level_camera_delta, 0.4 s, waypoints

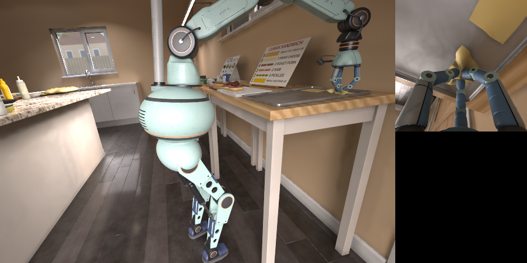R 599 125 766, 0 100 0, 98 0 21, 5, tips 0 -12 144, 8 4 143, -9 4 142. Base. Camera 1028, -3 32 95, 100 9 0

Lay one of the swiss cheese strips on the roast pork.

R482418522500500500495t500508496i490495494m511495494 B500500500
